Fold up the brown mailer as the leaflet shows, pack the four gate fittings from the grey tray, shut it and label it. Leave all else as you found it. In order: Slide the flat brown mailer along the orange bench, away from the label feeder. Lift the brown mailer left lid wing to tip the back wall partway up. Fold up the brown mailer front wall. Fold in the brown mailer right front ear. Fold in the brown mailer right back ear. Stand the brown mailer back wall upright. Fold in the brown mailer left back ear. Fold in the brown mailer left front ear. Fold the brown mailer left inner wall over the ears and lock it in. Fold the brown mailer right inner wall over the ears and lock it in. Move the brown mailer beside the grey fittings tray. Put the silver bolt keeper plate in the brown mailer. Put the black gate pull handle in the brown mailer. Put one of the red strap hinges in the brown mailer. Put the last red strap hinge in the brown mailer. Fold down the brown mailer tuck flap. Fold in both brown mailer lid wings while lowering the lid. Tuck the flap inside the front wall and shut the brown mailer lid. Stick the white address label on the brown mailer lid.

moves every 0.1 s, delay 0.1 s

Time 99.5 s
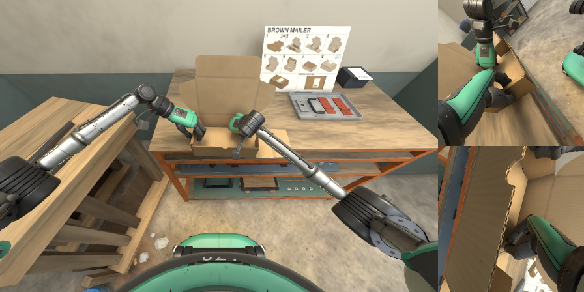C554 R528617354553575538424523561000t514534624i520545622m505550623r488550620l472551609e583585267 L474610340508600504400508503011t515453623i523428625m506428625r490456558l478458551e404565272 E500546

L501495502t501490496i500503500m500504499
L501496502t500492497i500502500m500503499
L501497502t500494498i500502500m500502499
Lt500495498i500501499
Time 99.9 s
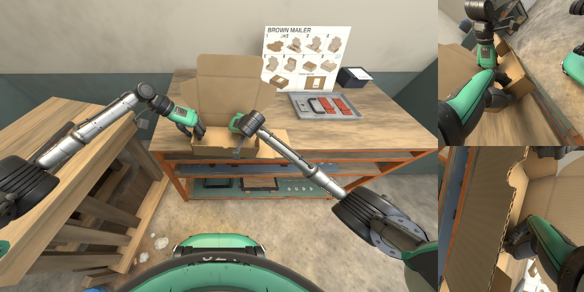C554 R528617354553575538424523561000t514533624i520545622m505550623r488550620l472551609e583585267 L475608340508600504400508503012t515454624i524426625m506427625r490456556l478458550e404565272 E500546

Lt500495499m500501500
Li500501500l501500501
Lr500501500
Li500501500r500501501
